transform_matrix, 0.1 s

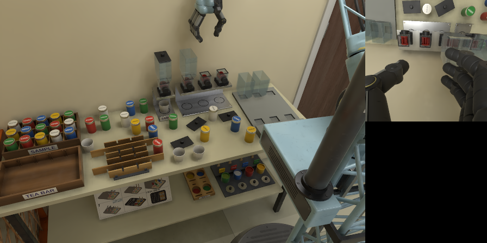R 776 252 415, 2 -2 -100, -11 99 -3, 64, tips 0 -45 176, 30 43 178, 0 42 178, -30 43 178. Base. Camera -402 600 962, 73 -15 -66, -19 -98 1
matrix: -0.994 -0.108 0.022 0.776 -0.109 0.994 -0.025 0.252 -0.019 -0.027 -0.999 0.415; gripper: 0.064; thumb: 0.000 -0.045 0.176; index: 0.030 0.043 0.178; middle: 0.000 0.042 0.178; ring: -0.030 0.043 0.178
base: 0.000 0.000 0.000

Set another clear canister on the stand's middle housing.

matrix: -0.995 -0.096 0.017 0.780 -0.097 0.995 -0.025 0.207 -0.015 -0.026 -1.000 0.374; index: 0.030 0.042 0.178
